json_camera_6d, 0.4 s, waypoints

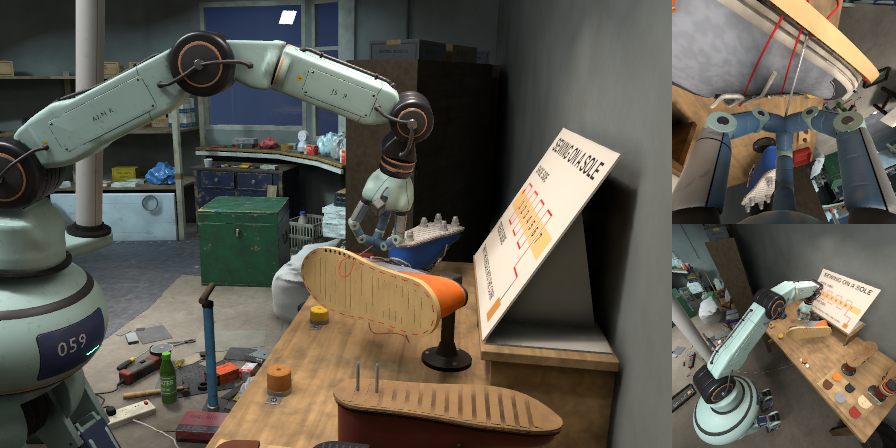R 71 39 1114, -22 87 44, -66 -46 59, 0, tips 0 -6 133, 7 5 133, -5 4 134. Base. Camera 505, 0 -97 -23
{"arm": {"position": [0.071, 0.039, 1.114], "rotation": [-0.718, 0.159, -0.677, -0.661, -0.459, 0.593], "gripper": 0.000, "thumb": [0.000, -0.006, 0.133], "index": [0.007, 0.005, 0.133], "middle": [-0.005, 0.004, 0.134]}, "base": [0.000, 0.000, 0.000]}

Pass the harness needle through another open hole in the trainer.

{"arm": {"position": [0.070, 0.039, 1.112], "rotation": [-0.718, 0.159, -0.677, -0.661, -0.459, 0.593], "gripper": 0.000, "thumb": [0.000, -0.003, 0.131], "index": [0.003, 0.002, 0.130], "middle": [-0.001, 0.000, 0.130]}, "base": [0.000, 0.000, 0.000]}
